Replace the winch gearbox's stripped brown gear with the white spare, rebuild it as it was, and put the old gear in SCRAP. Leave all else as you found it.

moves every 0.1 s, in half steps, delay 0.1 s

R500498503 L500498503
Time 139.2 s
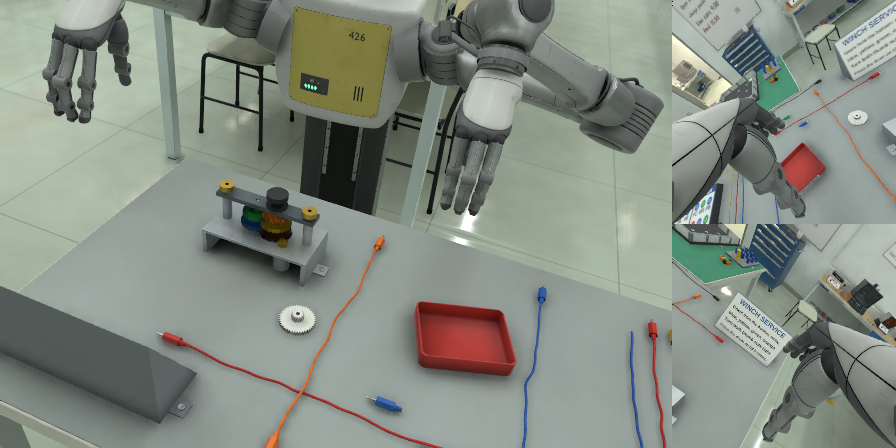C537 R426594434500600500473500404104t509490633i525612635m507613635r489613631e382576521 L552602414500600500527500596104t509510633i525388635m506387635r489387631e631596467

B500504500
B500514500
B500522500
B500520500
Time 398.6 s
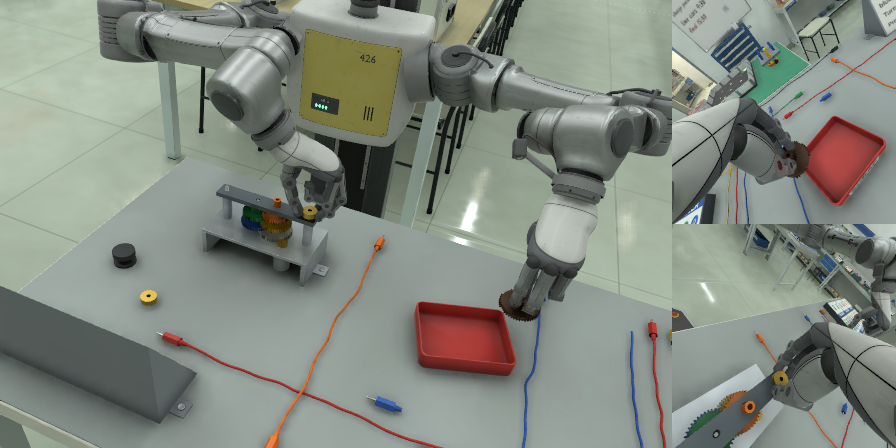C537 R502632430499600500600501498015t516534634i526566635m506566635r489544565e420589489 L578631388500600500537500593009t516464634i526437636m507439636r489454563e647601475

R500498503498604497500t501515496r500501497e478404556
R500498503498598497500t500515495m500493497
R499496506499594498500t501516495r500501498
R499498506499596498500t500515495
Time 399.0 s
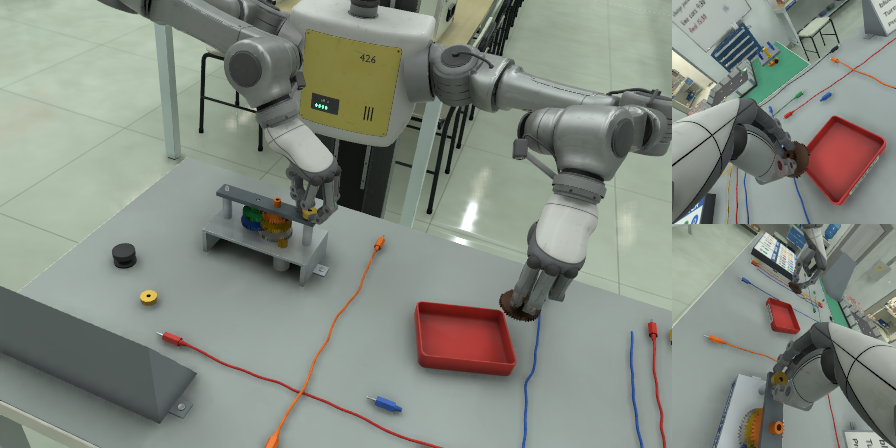C537 R502632430499600501572501431015t516534634i527565636m507566635r489545562e414571501 L578631388500600500537500593009t516464634i526437636m507439636r489454563e647601475

R501498504497604500500t500515495r500502499e547452498
R501498504498610501500t500515496
R500498503498614501500t500514496e590460475
R500498503498616501500t500514496
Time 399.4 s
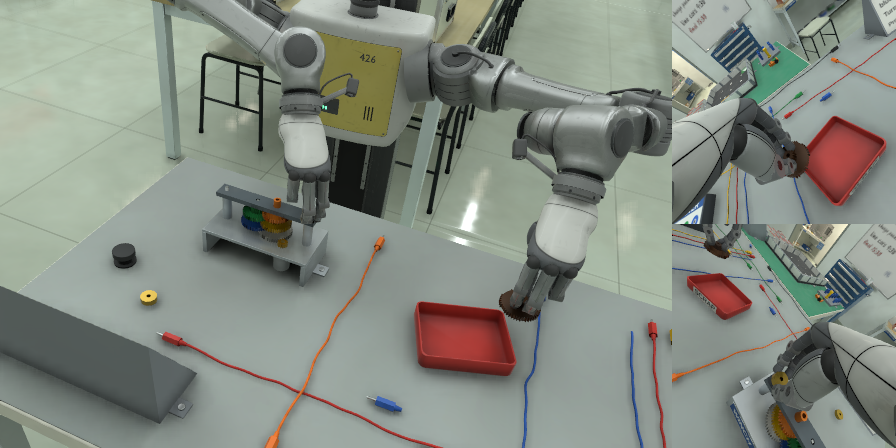C537 R502632430501600501506501400015t516534634i527565636m507566635r489547560e423560502 L578631388500600500537500593009t516464634i526437636m507439636r489454563e647601475

R500498503500618503500t500515495i497491497e622470470
R500498503500618503500t500515495
R500496503500616503500t500515495e628494472
R500496503501616504500t500516495e631500478
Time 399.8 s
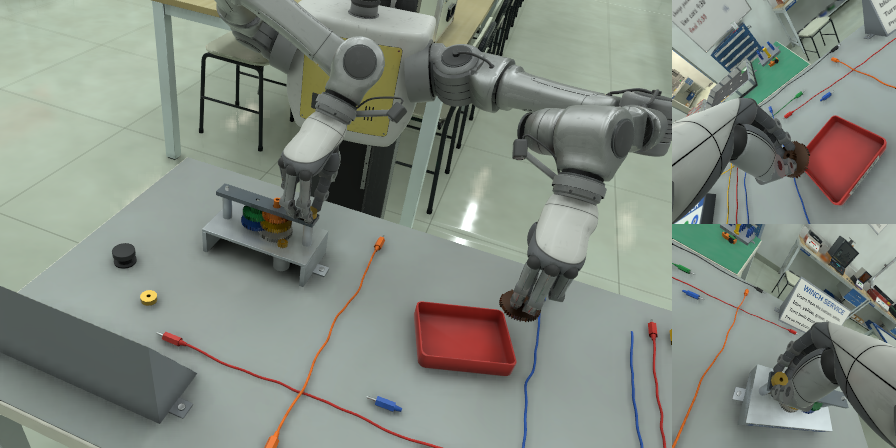C537 R502632430502600500430501429015t516534634i526565636m507565635r489547560e445553497 L578631388500600500537500593009t516464634i526437636m507439636r489454563e647601475

R500498503502616503500t500516495
R500498503501616502500t500517495i498492497e618524478
R500498503501616502500t500516495e612534480
R502496503501602502500t500517495
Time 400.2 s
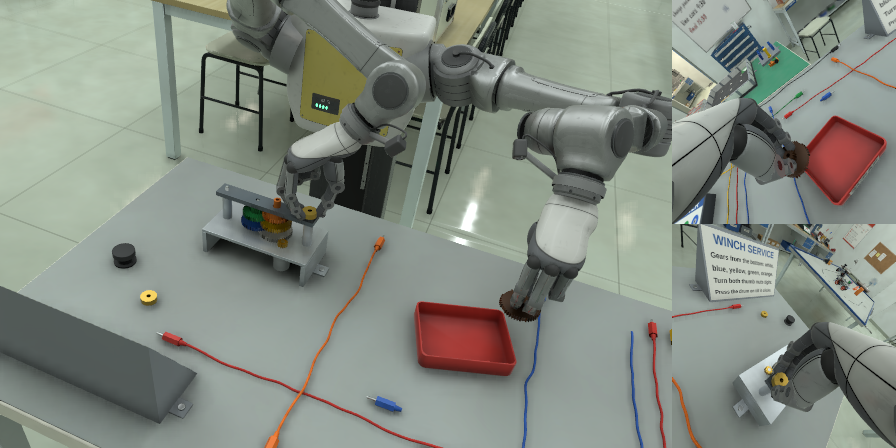C537 R502632430501600499400501504016t516533634i526564635m507565635r489547560e468555493 L578631388500600500537500593009t516464634i526437636m507439636r489454563e647601475

R501496504501560502500t500517495
Rt499515495
Rt499515495
Rt499515495
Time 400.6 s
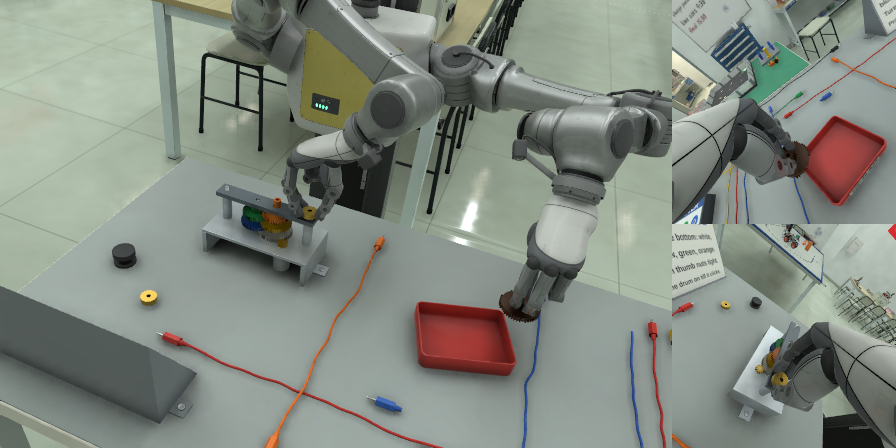C537 R502632430500600499408500540016t516533634i526565635m507566635r489547560e478559491 L578631388500600500537500593009t516464634i526437636m507439636r489454563e647601475

R500496503t499510497i499494498m500495498
R500496503502498499500t500502500i500499500m500499500
R500494503500490500500t500499500i500501500m500501500
R500494503500470500500
R500496503500446500500t500499500i500501500m500501500e492470519
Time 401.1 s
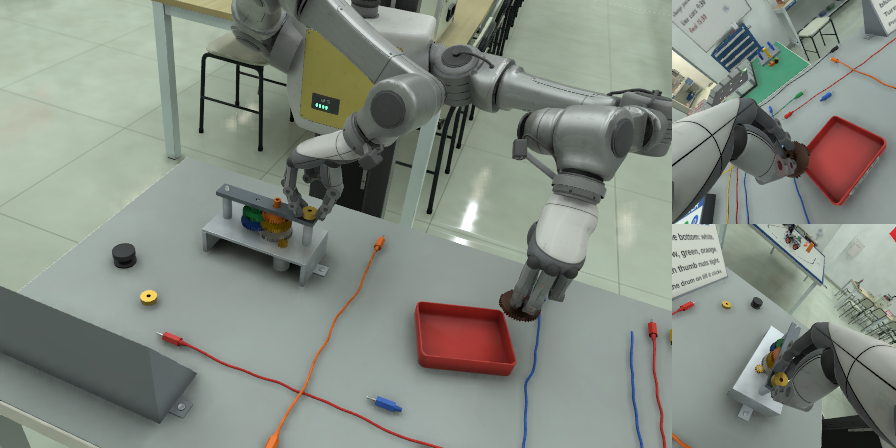C537 R502632430500600500407500537018t516532634i526566636m507567636r489547560e478559491 L578631388500600500537500593009t516464634i526437636m507439636r489454563e647601475

R497496502500420500500e483448534
R498498504500400500500t499496500i500503500m500503500
R498498504500392500500t499496499i500504499m500504499
R498500504499390498500
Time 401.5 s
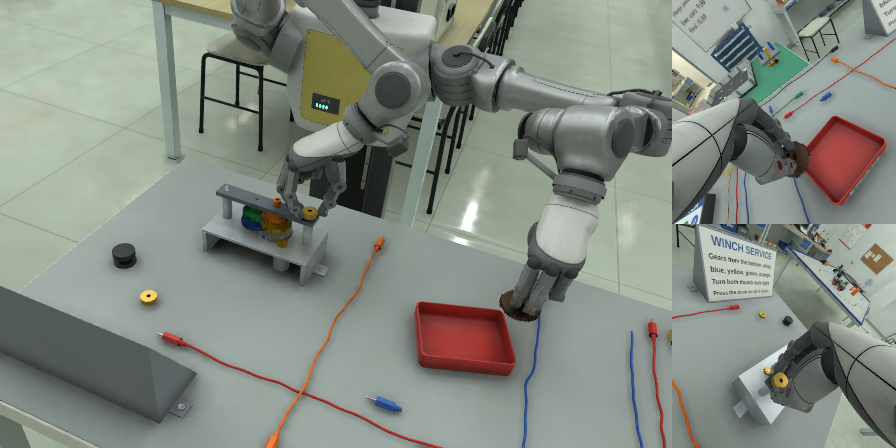C537 R502632429499600500401499485022t515530634i526568636m507569636r489547560e473550497 L578631388500600500537500593009t516464634i526437636m507439636r489454563e647601475

R498498504499388498500t500500499i500503500m500502500r500498504
R498498504500388497500t500501500r500497507
R498500504502390499500t500501501r500497507
R498500504500390497500r500499506e379530514
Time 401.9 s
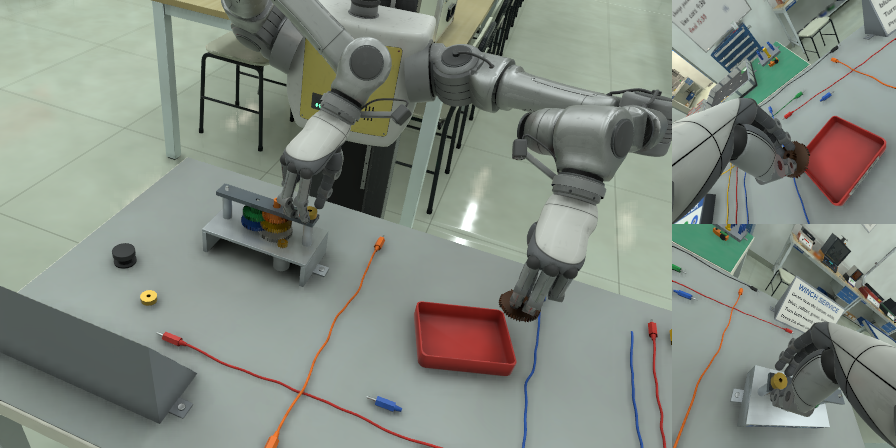C537 R502632430499600500441500419028t515528633i526572635m507572635r489545564e451546501 L578631388500600500537500593009t516464634i526437636m507439636r489454563e647601475

R498500504500388497500r500500504
R497498502500390497500r500500503e399542514
R496498501500396497500
R496498501499402496500
